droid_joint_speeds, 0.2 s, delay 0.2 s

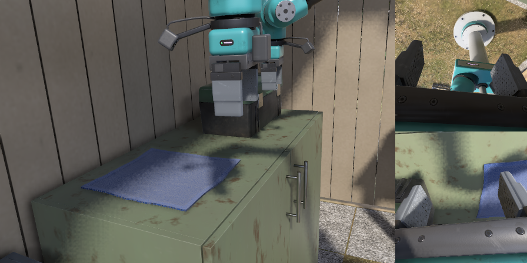R joints -16 18 104 -21 65 26, 551 -229 221, 0 0 -100, 0 100 0, 94. L joints -14 12 102 -20 72 22, 524 273 275, 0 0 -100, 0 -100 0, 94. Camera 394 784 381, 35 -90 -28, -94 -34 -7

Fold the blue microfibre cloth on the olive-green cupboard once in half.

[-0.02, 0.04, -0.05, 0.00, 0.01, 0.23, 0.46, -0.03, 0.07, -0.07, 0.01, 0.01, 0.20, 0.46]
